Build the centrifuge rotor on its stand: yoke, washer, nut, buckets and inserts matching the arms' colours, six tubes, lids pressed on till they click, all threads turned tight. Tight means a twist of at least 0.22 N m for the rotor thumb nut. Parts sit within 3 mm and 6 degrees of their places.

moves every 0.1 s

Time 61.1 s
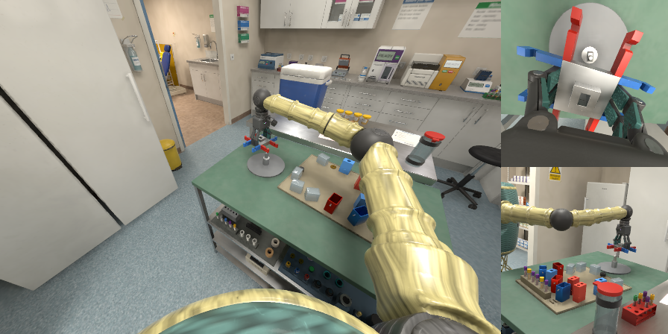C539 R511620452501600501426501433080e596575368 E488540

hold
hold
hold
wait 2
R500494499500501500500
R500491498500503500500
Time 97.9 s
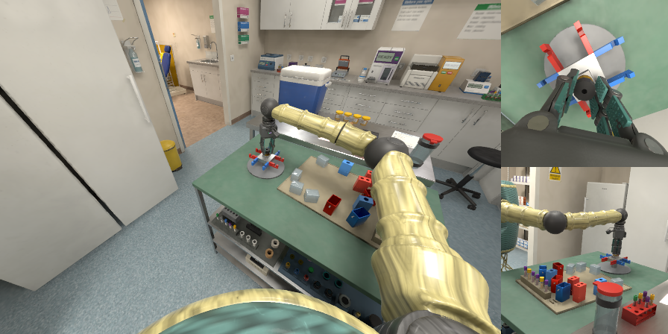C539 R520628444500600500401500483031e608580363 E488540

R499502499500528500500
R499502499500540500500
R499502499500547500500
R499502499500550500500
R499502499500551500500
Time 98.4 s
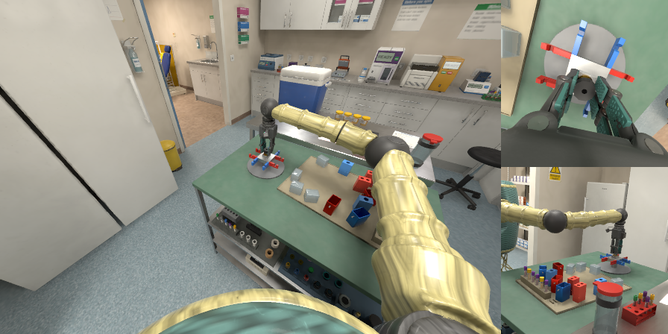C539 R519628444500600500419500558031e608579363 E488540

R499502499500552500500e499509500
R499502499500552500500
R500502499500551500500e500505500
R500502499500551500500
R500502499500552499500e501504499
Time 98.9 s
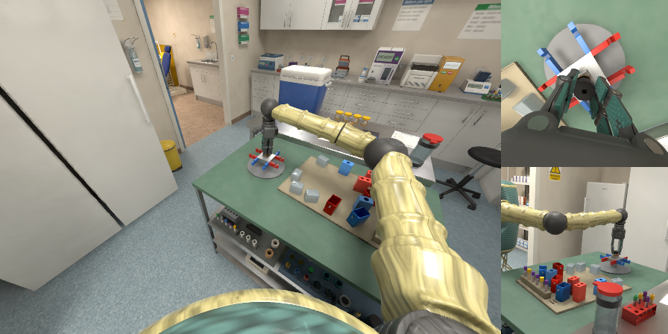C539 R520628444500600500500500600031e608581363 E488540

R500502498500552499500
R500502498500551500500
R500502498500551500500e500502500
R500502498500552499500
R499502498500552499500e499505500
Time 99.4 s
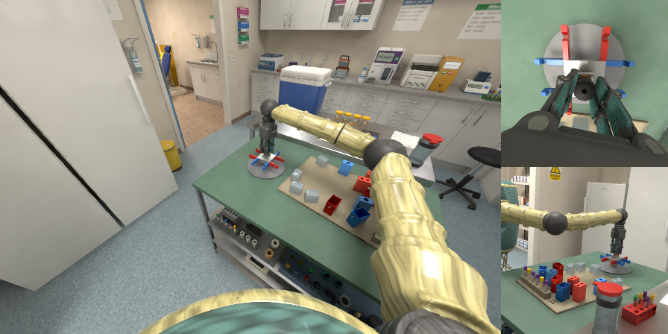C539 R519629444500600500581500558031e608582363 E488540

R499502498500551500500
R500502498500551500500
R500502498500551500500
R499502498500552500500e500503500
R499502498500552500500
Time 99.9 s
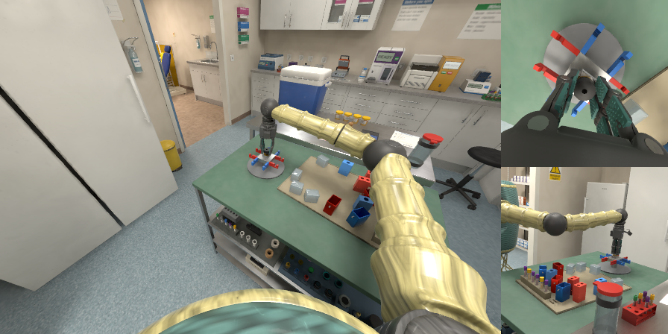C539 R520628444500600501595500468031e608583363 E488540

R499502498500551500500
R499502498500551500500e500503500
R499502498500552500500
R499502498500552500500e498505501
R499502498500551500500
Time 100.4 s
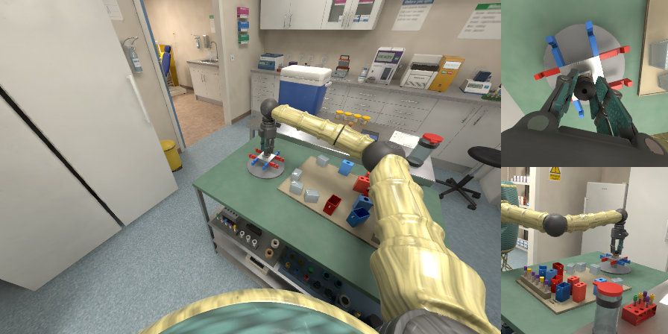C539 R520629444500600500529500404031e608585363 E488540

R499502498500551500500
R499502498500545500500
R499502498500537500500e500505500
R499502498500523500500
hold
